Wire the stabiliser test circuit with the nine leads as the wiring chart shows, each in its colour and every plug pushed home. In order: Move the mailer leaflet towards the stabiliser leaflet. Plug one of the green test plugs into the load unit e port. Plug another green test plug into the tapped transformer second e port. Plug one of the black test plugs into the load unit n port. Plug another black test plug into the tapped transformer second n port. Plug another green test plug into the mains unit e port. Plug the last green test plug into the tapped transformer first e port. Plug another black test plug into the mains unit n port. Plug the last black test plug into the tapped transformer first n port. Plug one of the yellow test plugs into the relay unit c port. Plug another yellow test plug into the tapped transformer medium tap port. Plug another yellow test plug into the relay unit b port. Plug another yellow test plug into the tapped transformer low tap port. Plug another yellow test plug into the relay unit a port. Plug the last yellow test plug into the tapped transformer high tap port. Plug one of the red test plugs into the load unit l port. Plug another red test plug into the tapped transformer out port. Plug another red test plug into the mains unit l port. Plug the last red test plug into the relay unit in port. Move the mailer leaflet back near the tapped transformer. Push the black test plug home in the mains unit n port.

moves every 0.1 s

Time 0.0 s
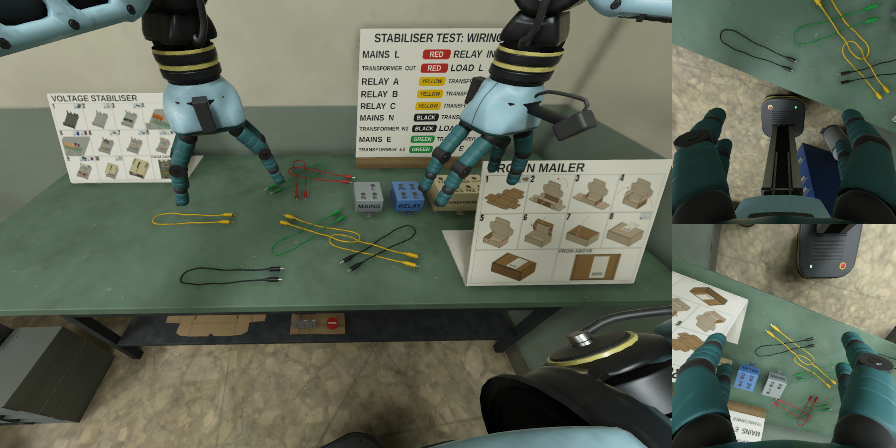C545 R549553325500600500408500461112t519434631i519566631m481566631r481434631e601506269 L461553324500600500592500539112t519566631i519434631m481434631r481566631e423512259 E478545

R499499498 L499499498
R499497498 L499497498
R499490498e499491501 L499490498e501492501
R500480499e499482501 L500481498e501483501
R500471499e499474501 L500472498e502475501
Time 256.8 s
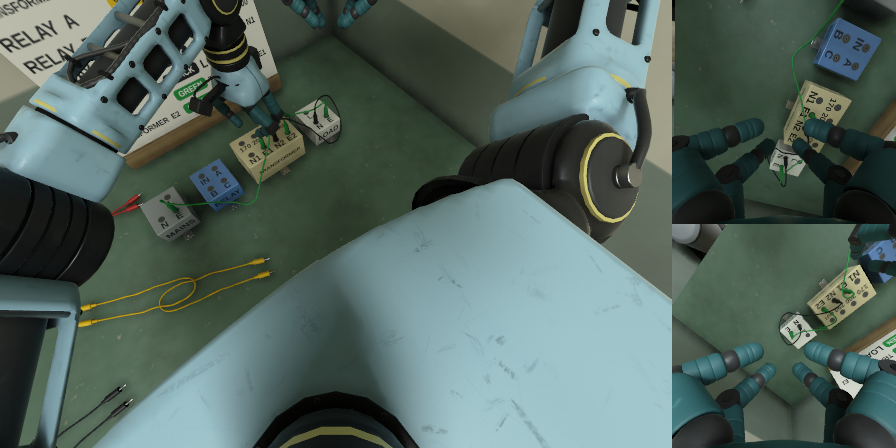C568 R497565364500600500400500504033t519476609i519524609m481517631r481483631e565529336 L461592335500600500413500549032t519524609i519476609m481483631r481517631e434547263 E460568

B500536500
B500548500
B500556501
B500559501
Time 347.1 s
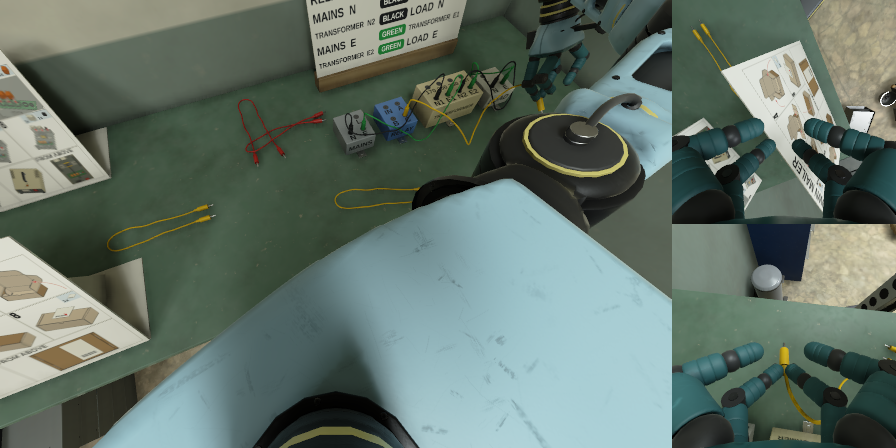C568 R613598366528581449412502453033t519476609i519524609m481509629r481492629e596544317 L371564257500600500488500401032t519524609i519476609m481483631r481517631e385538187 E460568

R461498489522544507500
R458500493523545505500
R457501498524546503500
R455501502524546500500e517501466
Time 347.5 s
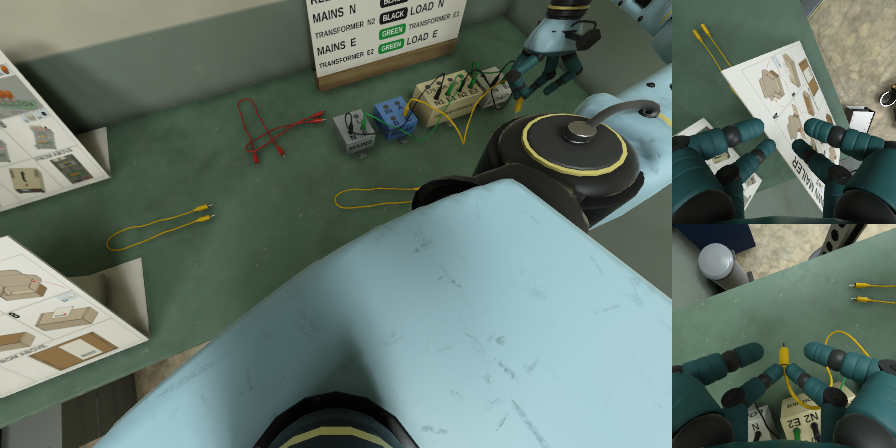C568 R600598364503594465400503499033t519476609i519524609m481509629r481492629e603541307 L371564257500600500488500401032t519524609i519476609m481483631r481517631e385538187 E460568

R454502508524546498500
R454502514523546495500
R453503520523546492500
R453503525521545489500
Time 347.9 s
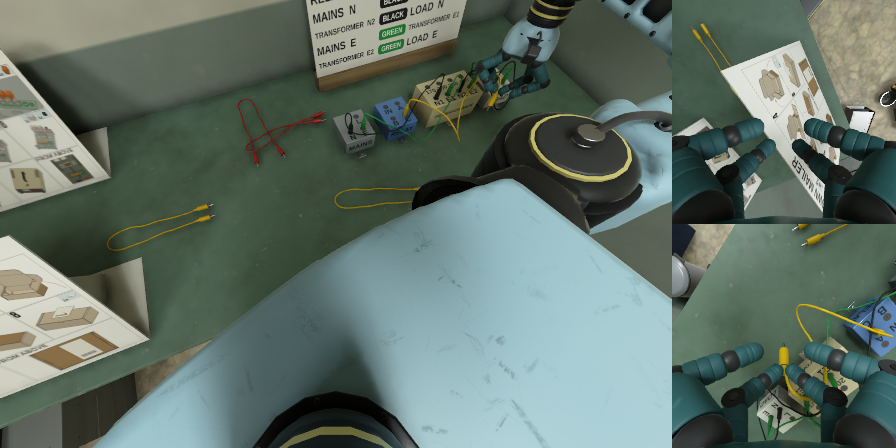C567 R586599368498599490412503547033t519476609i519524609m481509629r481492629e606541300 L371564257500600500488500401032t519524609i519476609m481483631r481517631e385538187 E460568

R454503531520545486500
R455503537518544484500
R460503548516543483500
R465504560513540482500
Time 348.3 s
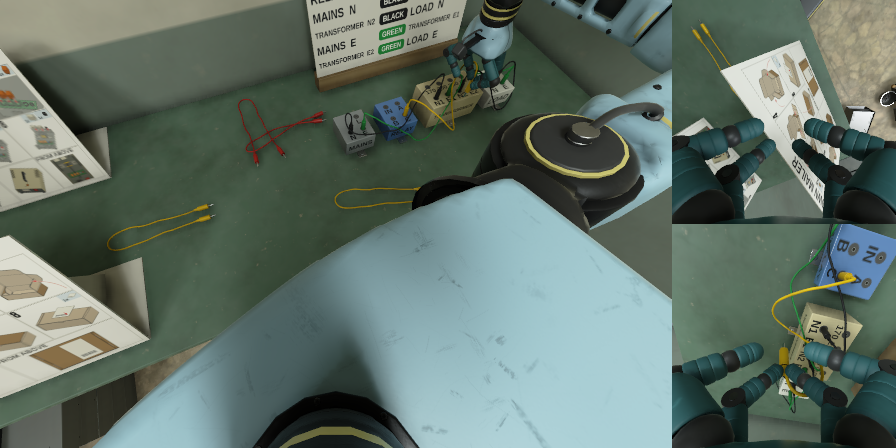C567 R574600378513599505440503580033t519476609i519524609m481509629r481492629e601542309 L371564257500600500488500401032t519524609i519476609m481483631r481517631e385538187 E460568

R475509570510533484500
R485516575507525488500
R493526563505516491500
R498535543503509494500
